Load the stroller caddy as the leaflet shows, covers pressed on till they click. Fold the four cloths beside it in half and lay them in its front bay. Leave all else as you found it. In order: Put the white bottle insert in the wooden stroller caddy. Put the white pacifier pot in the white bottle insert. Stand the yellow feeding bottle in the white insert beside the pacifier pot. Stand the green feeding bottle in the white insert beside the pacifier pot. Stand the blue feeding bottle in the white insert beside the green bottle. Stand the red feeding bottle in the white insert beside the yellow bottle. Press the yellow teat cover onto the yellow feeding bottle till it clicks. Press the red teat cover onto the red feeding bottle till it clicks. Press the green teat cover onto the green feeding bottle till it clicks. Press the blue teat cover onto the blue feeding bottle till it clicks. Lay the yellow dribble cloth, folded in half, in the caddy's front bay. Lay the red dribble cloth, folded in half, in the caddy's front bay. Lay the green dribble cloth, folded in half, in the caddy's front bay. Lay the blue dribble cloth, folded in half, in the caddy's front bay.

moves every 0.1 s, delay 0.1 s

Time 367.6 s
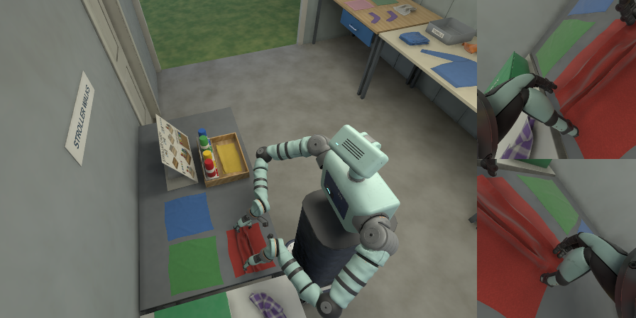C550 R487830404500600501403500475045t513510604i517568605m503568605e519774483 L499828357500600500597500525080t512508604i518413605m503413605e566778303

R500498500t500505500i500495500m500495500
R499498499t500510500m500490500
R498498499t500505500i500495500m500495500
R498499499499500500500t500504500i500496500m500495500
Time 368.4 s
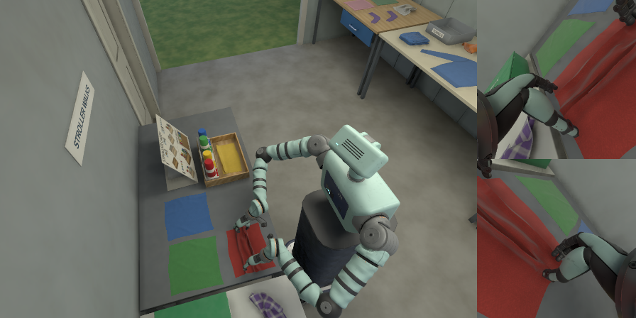C550 R485830403500600500403500475027t513519605i517559605m503558605e518774482 L499828358500600500597500525080t512508604i518416606m503413605e566778303

Rt500504499i500498500m500499500
Rt500509498i500494499m500496499
Rt500499500i500499500m501500500
R500500500m500501501
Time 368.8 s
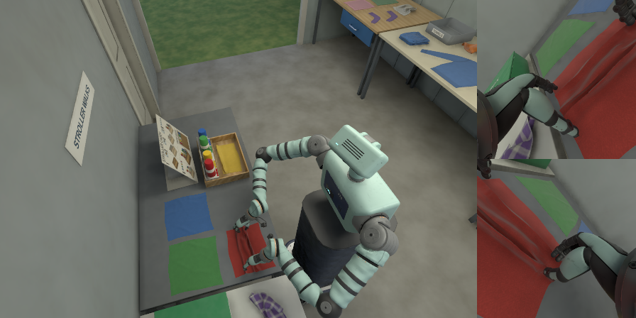C550 R485830403500600500403500475018t513525603i517556605m503556605e518774482 L499828357500600500597500525080t512508604i518416606m503413605e566778303

R499502500m500502501
R499504500500501501500
R499504500
R499504500
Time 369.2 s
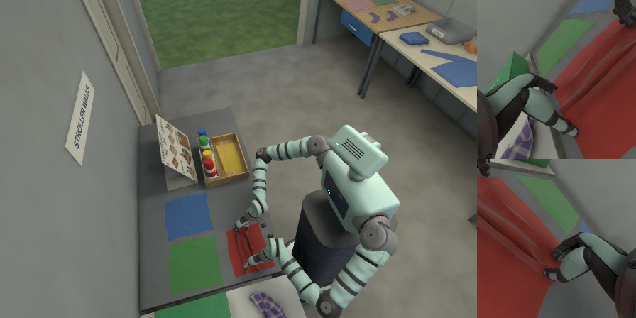C550 R484831403499600500403499476025t513520604i517558605m503558606e519774482 L499828357500600500597500525080t512508604i518416606m503413605e566778303

R499504500
R499504500
R499504500
R499503500
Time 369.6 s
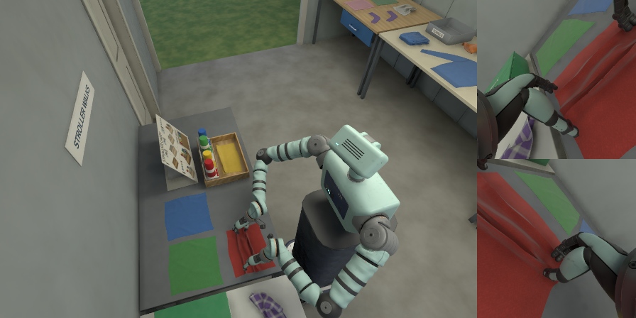C550 R483834403499600500403499476025t513520604i517558605m503558606e519775481 L499828357500600500597500525080t512508604i518416606m503413605e566778303

hold
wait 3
R501500501
R501501500
R501501500
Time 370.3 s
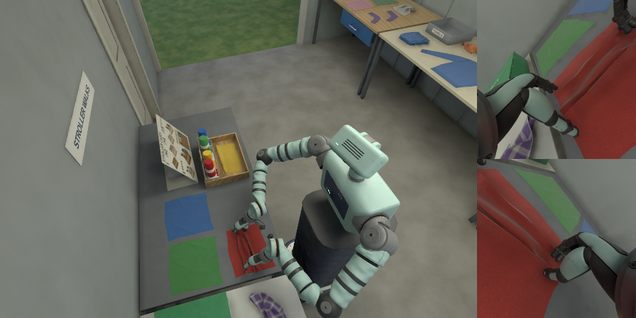C550 R483835403499600500403499476025t513520604i517558605m503558606e519776481 L499828357500600500597500525080t512508604i518416606m503413605e566778303

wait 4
Rm500500499
hold
Rt500500501
R501500501
Rm500500501
R501498501 L501498501t500492501i500502500m500506500
R502493501 L503499501t500486501i500508500m500511500
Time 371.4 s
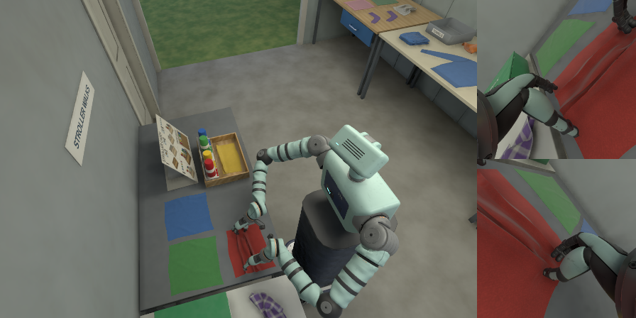C550 R483835403499600500403499476025t513521605i517558605m503558605e519776481 L499828357500600500597500525080t512508604i518416606m503413605e566778303

R502488501 L504499501t500487500i500508499m500512500
R502486501 L504499501499500501500t500490500m500512500
R507489502t500500499 L508500502t500490500i500506499m500512500
R516495504 L514501504500500500500t500487500i500510500m500512500
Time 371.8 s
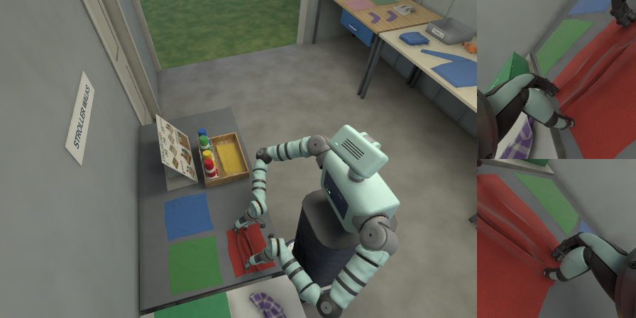C550 R483831403499600500403499476025t513520605i517558605m503558606e519774483 L500828358499600500597501525054t512493605i518425605m503427605e567779302

R522500506500500499500 L517502505t500488500i500512500m500512500
R524501506 L519502505i500512500m500505500
R523501506 L519502505t500497500i500505500m500505500e505503498
R523501507e504503506 L518502505t500501500i500503500m500501500
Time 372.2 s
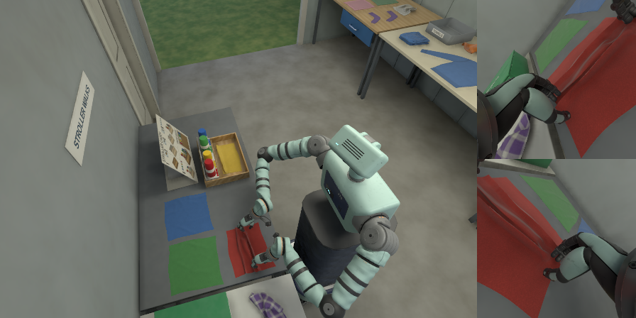C550 R493831405500600499403499476025t513520604i517558605m503558606e522777486 L508829360499600500597501525030t512481605i517438605m503439605e571781301

R519502505 L516504504500500499500t501496499i500503499m500503499
R512506503 L511506503t500498500i500503500m500501500
R507508502 L507507502t501495499i500503500m500502500
R506507501 L506507502t501490498i500507499m500504500
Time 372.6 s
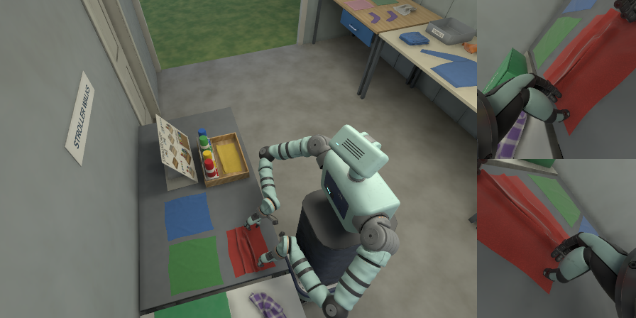C550 R500833407500600500403500476025t513520604i517558605m503558606e523779487 L514832361500600500597500525025t513479604i517442605m503441605e573783301

R505505501 L505505502t500501500i501500500m500500501
L502502501i500498500m500499500
hold
hold
